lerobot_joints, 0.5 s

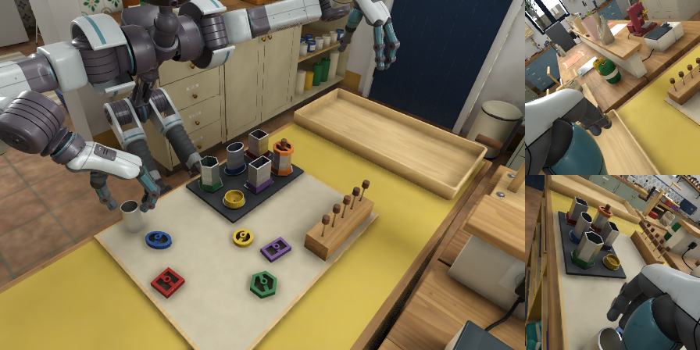R joints 127 85 -77 118 111 -67 -26, 604 -365 92, 1 0 -100, 53 85 0, 49, tips 22 23 153, 30 93 155, 6 92 154. L joints 149 67 -76 114 86 -91 44, 674 323 295, 0 0 -100, -100 4 0, 119, tips 21 14 152, 30 -130 154, 6 -130 154. Torso joints 269. Camera 1202 -523 651, -56 52 -64, 66 75 4
{"right_j1.pos": 126.9, "right_j2.pos": 84.7, "right_j3.pos": -77.4, "right_j4.pos": 118.0, "right_j5.pos": 111.2, "right_j6.pos": -67.3, "right_j7.pos": -25.5, "right_grip.pos": 41, "right_thumb_x.pos": 21.5, "right_thumb_y.pos": 22.8, "right_thumb_z.pos": 153.1, "right_index_x.pos": 30.0, "right_index_y.pos": 93.0, "right_index_z.pos": 154.6, "right_middle_x.pos": 6.0, "right_middle_y.pos": 91.7, "right_middle_z.pos": 154.1, "left_j1.pos": 148.6, "left_j2.pos": 67.2, "left_j3.pos": -76.2, "left_j4.pos": 113.7, "left_j5.pos": 85.5, "left_j6.pos": -91.2, "left_j7.pos": 43.7, "left_grip.pos": 100, "left_thumb_x.pos": 21.5, "left_thumb_y.pos": 13.6, "left_thumb_z.pos": 151.9, "left_index_x.pos": 29.9, "left_index_y.pos": -129.6, "left_index_z.pos": 153.6, "left_middle_x.pos": 5.8, "left_middle_y.pos": -130.1, "left_middle_z.pos": 154.5, "t1.pos": 269.1}

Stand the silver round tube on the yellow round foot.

{"right_j1.pos": 125.7, "right_j2.pos": 85.1, "right_j3.pos": -77.7, "right_j4.pos": 118.4, "right_j5.pos": 110.6, "right_j6.pos": -65.9, "right_j7.pos": -26.0, "right_grip.pos": 29, "right_thumb_x.pos": 21.7, "right_thumb_y.pos": 30.0, "right_thumb_z.pos": 153.1, "right_index_x.pos": 30.0, "right_index_y.pos": 83.4, "right_index_z.pos": 154.6, "right_middle_x.pos": 5.8, "right_middle_y.pos": 83.1, "right_middle_z.pos": 154.3, "left_j1.pos": 148.6, "left_j2.pos": 67.2, "left_j3.pos": -76.2, "left_j4.pos": 113.7, "left_j5.pos": 85.5, "left_j6.pos": -91.1, "left_j7.pos": 43.7, "left_grip.pos": 100, "left_thumb_x.pos": 21.5, "left_thumb_y.pos": 13.6, "left_thumb_z.pos": 151.9, "left_index_x.pos": 29.9, "left_index_y.pos": -129.6, "left_index_z.pos": 153.6, "left_middle_x.pos": 5.8, "left_middle_y.pos": -130.1, "left_middle_z.pos": 154.5, "t1.pos": 269.2}
